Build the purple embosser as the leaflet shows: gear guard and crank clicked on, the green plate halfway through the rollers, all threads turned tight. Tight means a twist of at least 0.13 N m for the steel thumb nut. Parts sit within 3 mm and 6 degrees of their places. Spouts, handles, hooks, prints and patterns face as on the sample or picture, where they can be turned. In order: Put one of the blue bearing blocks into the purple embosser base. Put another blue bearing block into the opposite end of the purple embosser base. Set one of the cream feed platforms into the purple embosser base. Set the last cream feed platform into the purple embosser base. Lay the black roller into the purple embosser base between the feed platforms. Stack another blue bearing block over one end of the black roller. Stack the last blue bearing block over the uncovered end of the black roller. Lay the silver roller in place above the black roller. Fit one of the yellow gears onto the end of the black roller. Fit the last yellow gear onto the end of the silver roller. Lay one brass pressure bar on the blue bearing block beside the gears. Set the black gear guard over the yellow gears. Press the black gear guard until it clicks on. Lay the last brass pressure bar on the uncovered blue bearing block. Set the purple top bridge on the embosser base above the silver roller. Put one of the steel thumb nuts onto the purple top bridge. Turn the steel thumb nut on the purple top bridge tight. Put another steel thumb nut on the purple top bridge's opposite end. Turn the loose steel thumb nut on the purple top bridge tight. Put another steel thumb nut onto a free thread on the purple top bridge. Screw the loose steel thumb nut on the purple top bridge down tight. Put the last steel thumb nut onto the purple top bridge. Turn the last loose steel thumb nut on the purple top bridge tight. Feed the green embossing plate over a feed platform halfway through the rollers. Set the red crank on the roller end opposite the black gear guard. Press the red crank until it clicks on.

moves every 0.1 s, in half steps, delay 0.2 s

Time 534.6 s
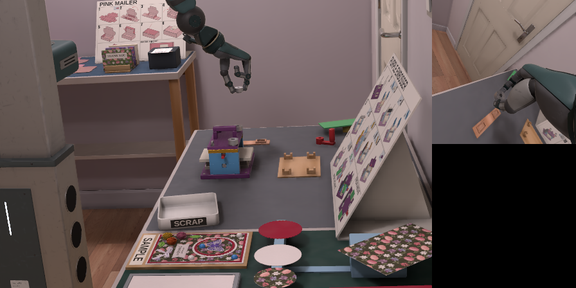C517 R503607724505600502596495528010t515529624i516563625m507545563e437477700

R476500395500520500500
R476500395499522501500
R474500393499524501500
R473500395500524500500
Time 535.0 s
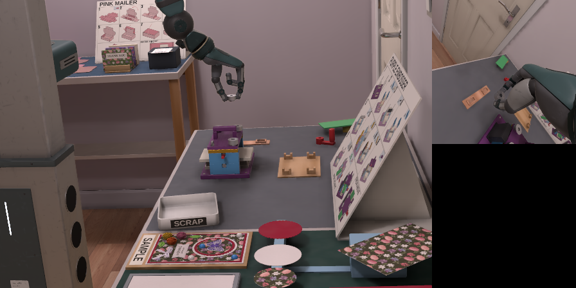C517 R498607702505600501599495513010t515529624i516563625m507545563e436474690

R474500393500524500500
R474500393499524501500
R474500393499526501500
R474500393499526499500
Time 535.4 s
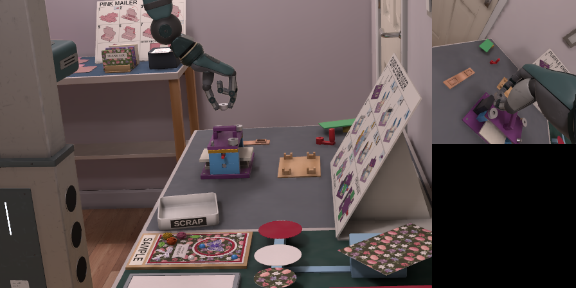C517 R492607680505600500600495494010t515529624i516563625m507545563e434472679

R476500397499524499500
R476504406499522501500
R481516427499518501500
R489530451500512500500
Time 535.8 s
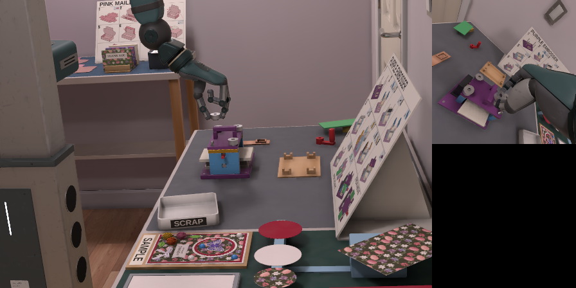C517 R487608659505600499597495476010t515529624i516563625m507545563e432471668

R495536473
R497532489499502499500
R498518496
hold
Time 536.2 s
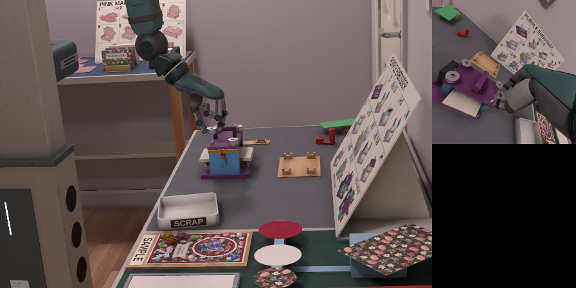C517 R485614653505600499595495471010t515529624i516563625m507545563e437477663

R499500499
hold
hold
hold
hold
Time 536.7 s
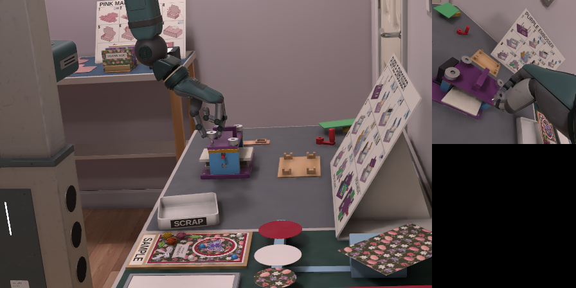C517 R485615652505600498595495471010t515529624i516563625m507545563e437478663

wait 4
R501502501
R500506503
R499508501
R500508500
R500510500
R500510500
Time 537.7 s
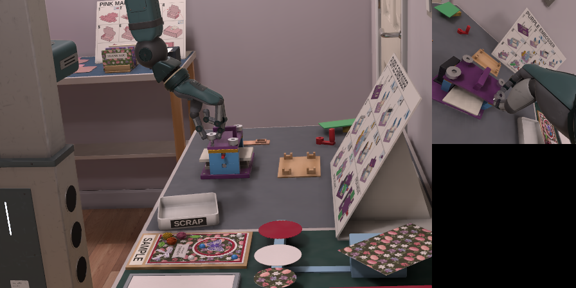C517 R485616652505600498595495471010t515529624i516563625m507545563e438478663

R500510500
R500508500
hold
hold
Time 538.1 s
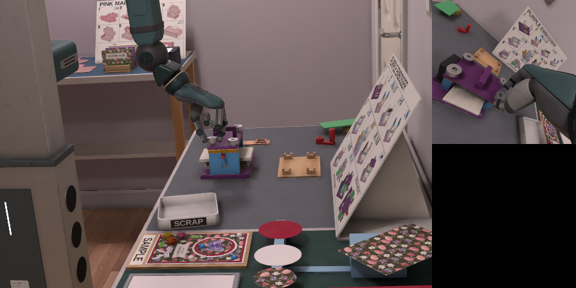C517 R485618652505600498595495471010t515529624i515563625m507545563e439480662

hold
Rt501504500i501495499
Rt501500500i500499500
Rt500498500i500502500
Rt500496500i500504500
Ri500504500
Ri500504500
Rm500499505
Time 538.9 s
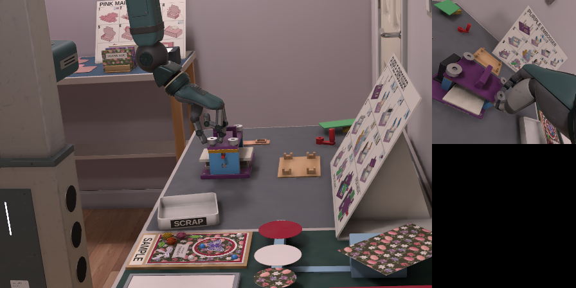C517 R485619652505600498595495471013t514526624i515565626m507545563e440481662

Rm500499506
Rt501500500m499500507
Rm499500506
R500500500501500501500m500500505
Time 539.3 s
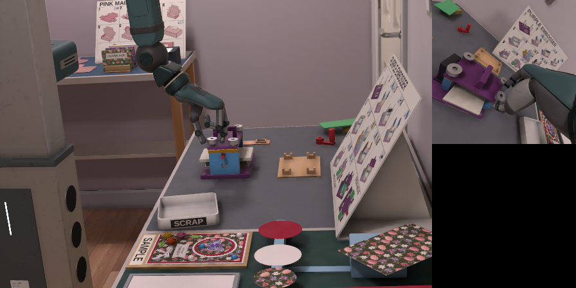C517 R485619652505600498595495471017t514524624i515569626m507544567e440481662

R500500500502500507500
R499498499505500515500m500500502
R500496497508502524500
R500496497509502531500
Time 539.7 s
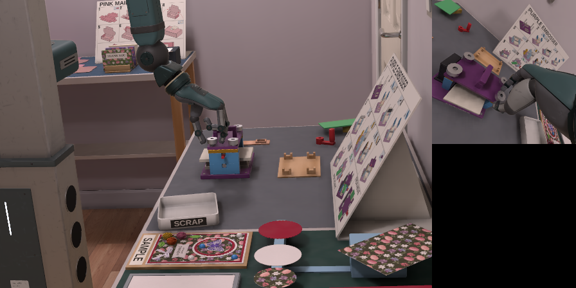C517 R485619652503600499596497471017t515524624i515569626m506544573e440480662

R500496497509500531500
R500496497508500527500
R499498499506500520500
R494498494503502511500
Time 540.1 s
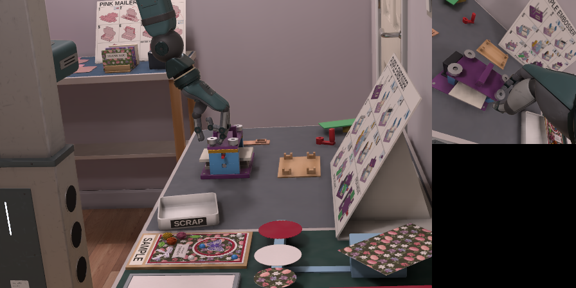C517 R484618652480598506593521471017t515524624i515570626m506544574e437478663

R484500488502504504500
R477500486500506500500i500496499
R471500492500504500500
R469500504i500495499
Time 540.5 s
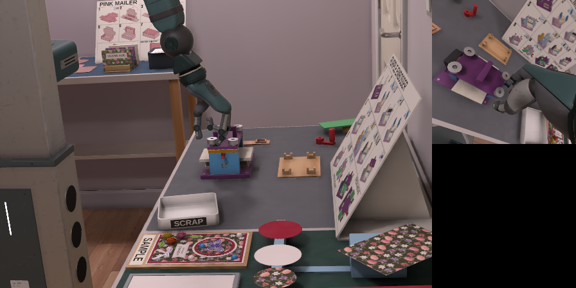C517 R482618651473596509591528469018t515524624i515573626m506544574e436477661

R474500516500498500500i500495499
R482500525500496500500
R492502531500492500500
R505502532500490500500
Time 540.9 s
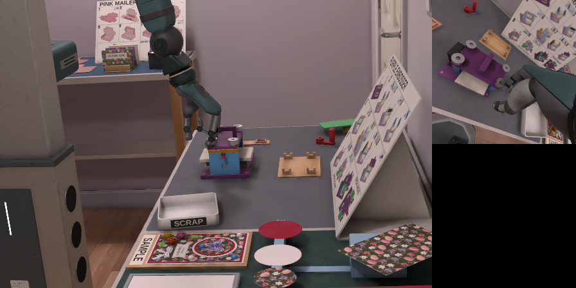C517 R477618651474596509591528468017t515524624i514569625m506544574e435476662

R518502528500492500500
R526502519500494500500i500503501
R529500511500496500500i500505501
R528500499i500506501
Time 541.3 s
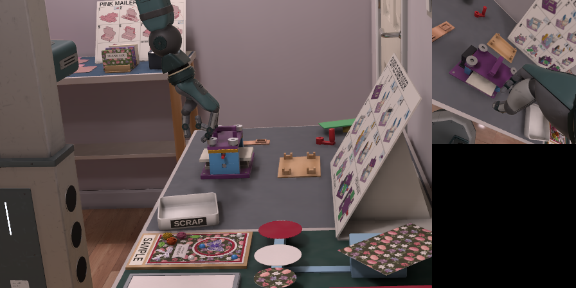C517 R477618657473596508592528474014t515524624i515564624m506544574e436476665

R527500487500502500500i500506501
R518500478500504500500i499505501
R506500470500506500500
R495500468500508500500
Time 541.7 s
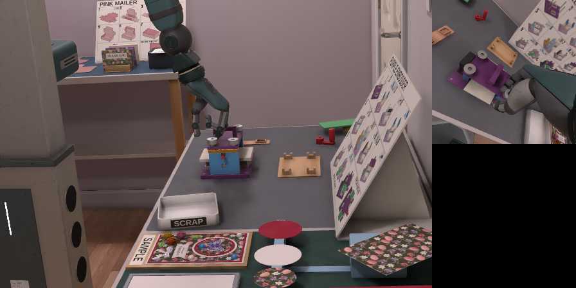C517 R483618657473596508592528474016t515524624i516569625m506544574e438478665

R484500471500508500500
R474500481500506500500i500498500
R470500491500504500500i500496499
R470500502i500495499
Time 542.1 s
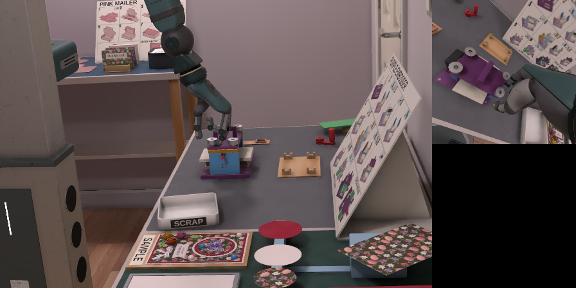C517 R482618651473596509591528470019t515524624i515574626m506544574e437478662

R475500515i500494499
R484500523500496500500
R494500530500492500500i501495499
R507502537500490500500
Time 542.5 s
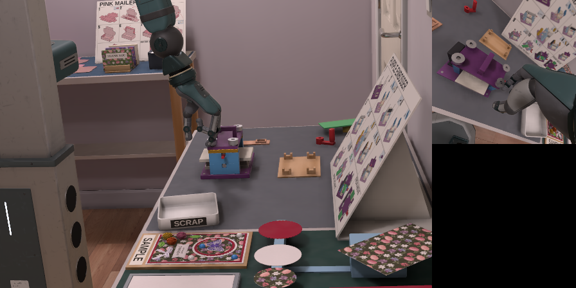C517 R476618651473596510591528468018t515524624i514572625m506544574e435476661

R519502532500490500500
R519500521i500503501
R510500510i500504501
R504500504500498500500i500504501
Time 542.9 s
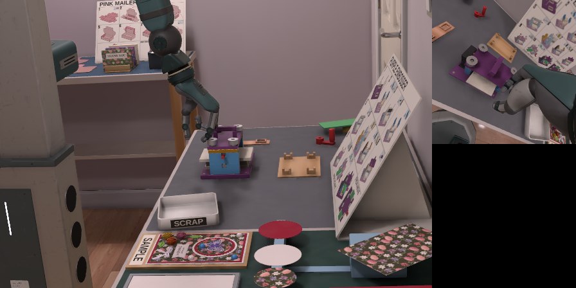C517 R477618657473596508592528474014t515524624i515564624m506543574e436476665

Ri500504501
Ri500504501
R507502501i499504501
R518502501
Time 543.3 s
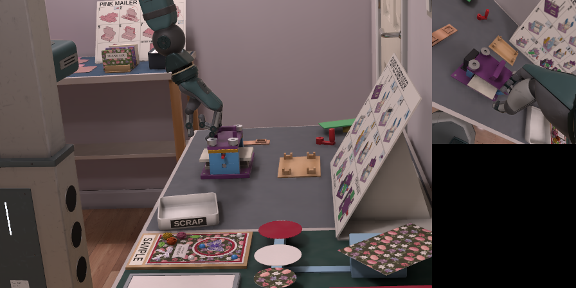C517 R478618658473596507593528475016t515524624i516568625m506544574e436476666

R525502494i499503500
R525500485500502500500i499500500
R516500477500504500500
R506500470500506500500
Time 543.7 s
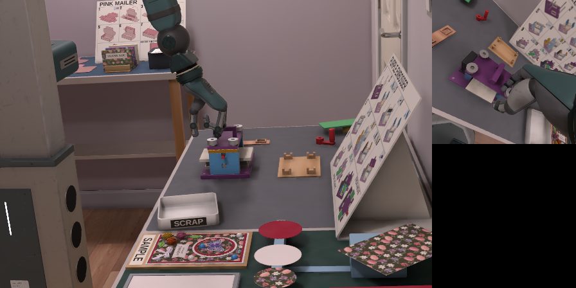C517 R481618658473596507593528475017t515524624i515570626m506544574e437477666

R495500468500508500500i500498499
R482500472500508500500
R474500481500506500500
R469500490500504500500i500495499
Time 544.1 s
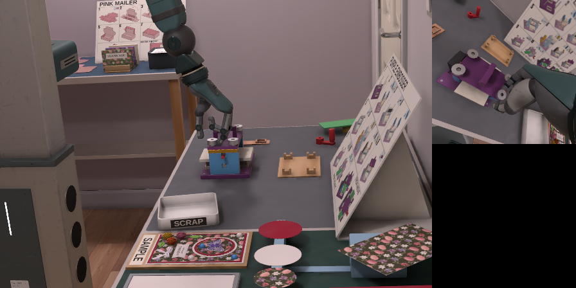C517 R483618652473596509591528471018t515524624i515572626m506544574e437478662

R469500504
R472500515500498500500i501494499
R482500525500496500500
R494500533500492500500
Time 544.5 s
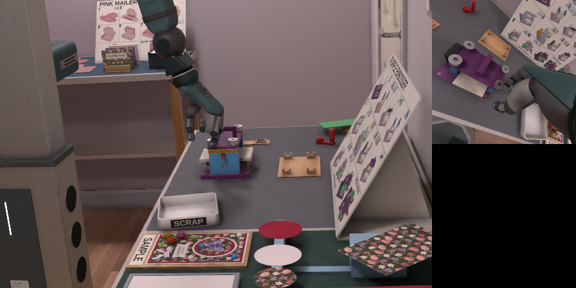C517 R477618651474596509591528468018t515524624i514571625m506544574e435476661

R507500534500490500500
R518500528500492500500i500501501
R525502521500494500500i500503501
R529502511500496500500i500504502
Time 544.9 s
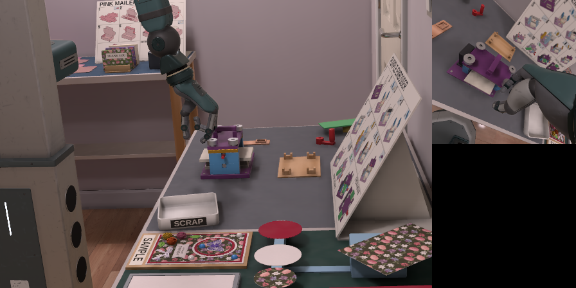C517 R476618656473596508592528472014t515524624i516565624m506543574e436476664

R528500499i499505501
R524500487500502500500
R516500477500504500500
R506500470500506500500
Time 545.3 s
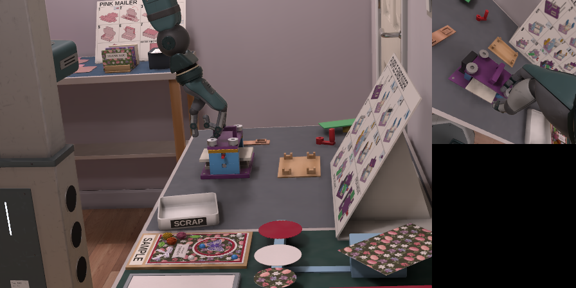C517 R481618658473596507593528475016t515524624i516568626m506544574e437477666

R495500468500508500500
R481500471500508500500
R473500480500508500500
R469500490i500496499
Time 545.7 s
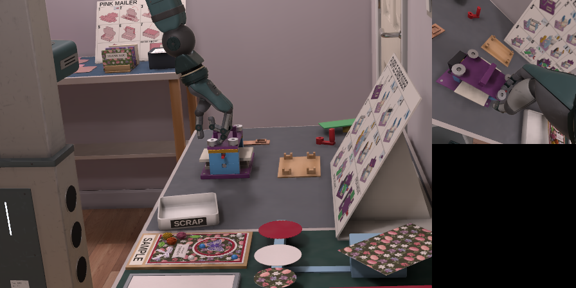C517 R483618652474596508592528471018t515524624i515572626m506544574e437478662

R469500504i500495499
R472500515500498500500i501495499
R481500523500496500500i501495499
R492500531501492501500
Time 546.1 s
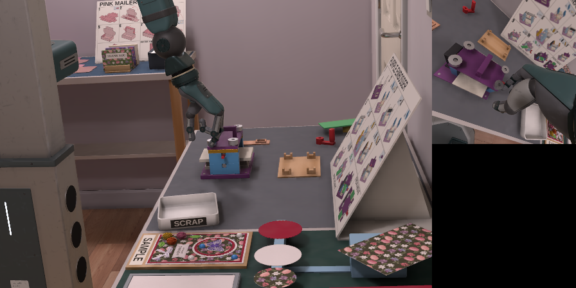C517 R478618650474596509591528468018t515524624i514572625m506544574e436477661

R505500532501492501500i500500501
R516502529500492500500i500502501
R525502521500492500500i500504501
R530502509i500505501
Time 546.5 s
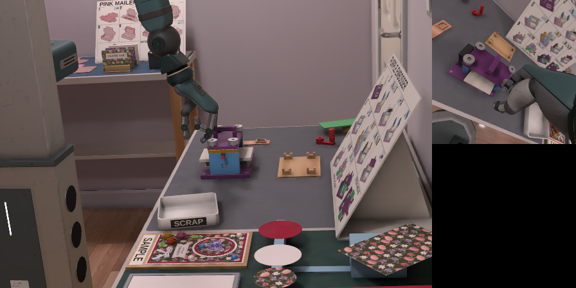C517 R476618656473596508592528473015t515524624i515565625m506544574e436476665

R528502499i500506501
R524500487500502500500
R517498485i499502500
R508500491500502500500i499501500
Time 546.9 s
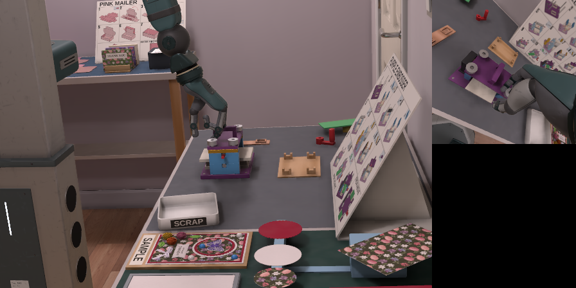C517 R481618658473596507593528475016t515524624i516569626m506544574e438477666

R501500496
hold
hold
Ri499499499
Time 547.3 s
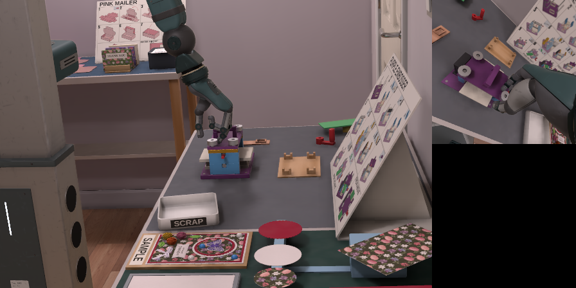C517 R484618656473596508592528474018t515524624i515571626m506544574e438478665

R500500497
R500500486500504500500i499498499
R496498475
R495500479497500497500
R497500492494494494500i500496500
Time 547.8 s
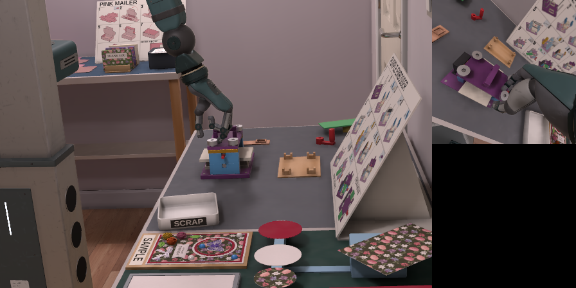C517 R484618654473596508592528473018t515524624i515571625m506544574e438478663

R497502500490486490500
R499502504485478486500i501496500
R499504504483474483500i501496500
R499504504481474482500
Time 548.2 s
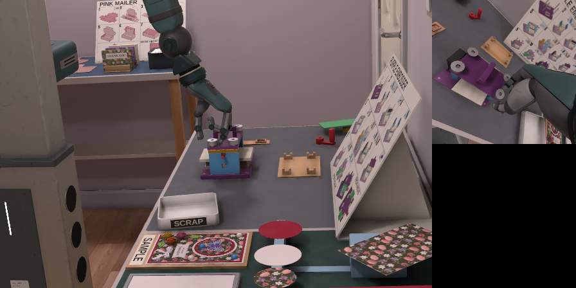C517 R484618652477597503594523476018t515524624i514571625m506544574e437478663

R499504504481474482500
R497504506480476484500i500497500
R499504504480476484500
R500504506478476482500
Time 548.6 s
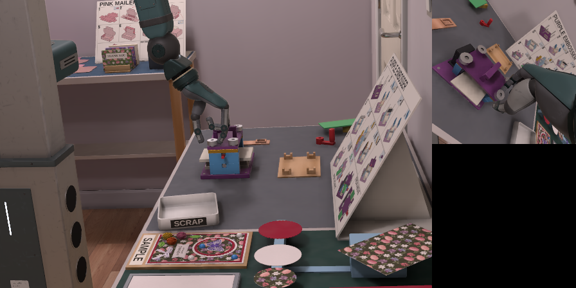C517 R484619652493598484600507496016t515524624i515568626m506544574e439479664

R500506506478478482500i500499499
R499506504480480486500i500500499
R499504501484486491500i500502500
R499502501490492493500t500505500i500497500
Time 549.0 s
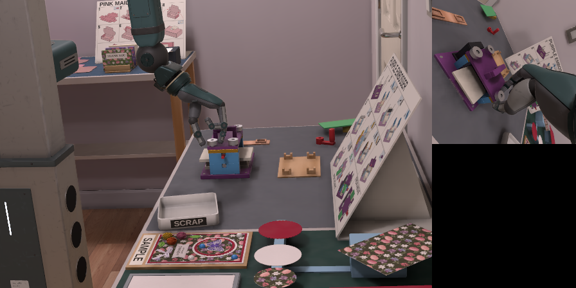C517 R485620653507595470599496511015t515524624i515567625m506544574e442482665

R500502503496496496500
Rt500505500i500496500
R500500500t500501500i500496500
Rt500506499i500496499
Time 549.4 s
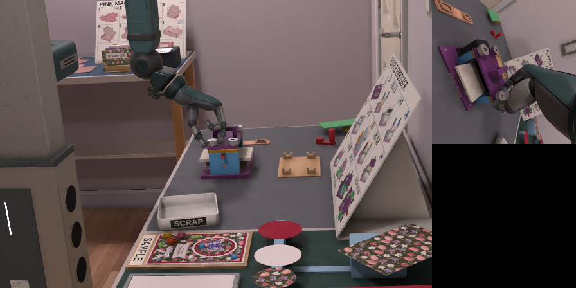C517 R485620653515592463598492519012t515527625i515565625m506544574e444485665

Rt501517495i502486495m500500498
Rt503527490i504477490m500500497
Rt503529489i504475489m500500497
Ri504475489m500500497
Rm500500497
Rt503525491i503478491m500500497
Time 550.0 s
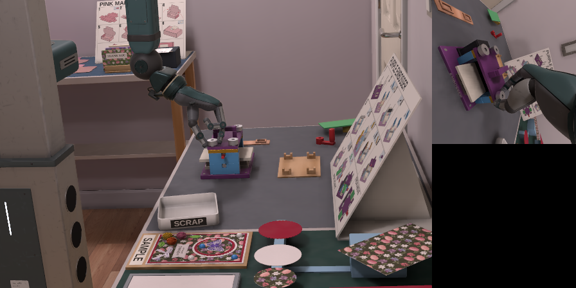C517 R485620653515592463598492519008t515530624i515563625m506544571e444485665

R501504499509508503500t504527489i496479491m500500497
R503504497518518504500t506529488i494480491m500500497
R503502491528530502500t509529488m500500497
R503500491533538501500m500500497
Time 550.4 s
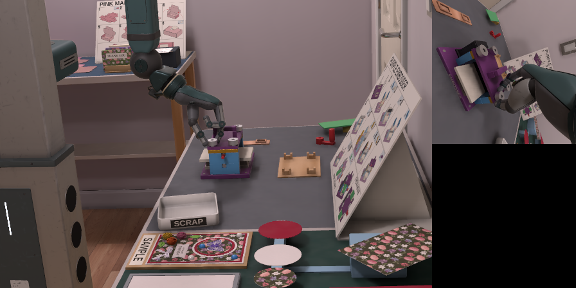C517 R485620653513593467599491514006t512529624i524558623m506544567e443484665

R503498489537544496500t507527489m500500497
R501500487539548493500
R500500489539550490500
R498500487539550488500t504526490m500501499
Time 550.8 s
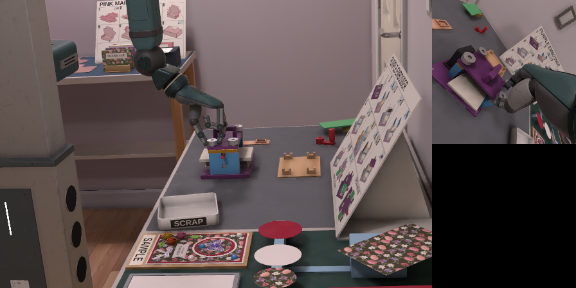C517 R485620653507599485599491488007t517531624i516563625m506544564e442483663

R495500487535548483500
R494502489532544481500
R494502489526534484500
R494500489519526488500
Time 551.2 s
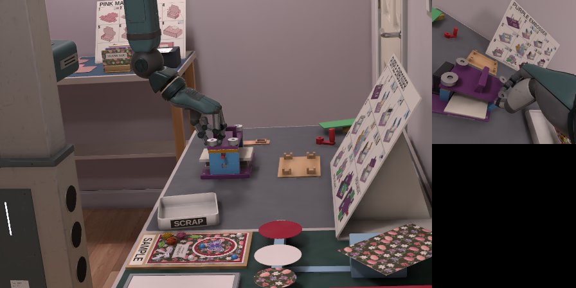C517 R485620653518598512585491449007t516531624i517562625m506545563e442485660

R495500490511516491500
hold
hold
R499500499500500500500t509527490i503475490
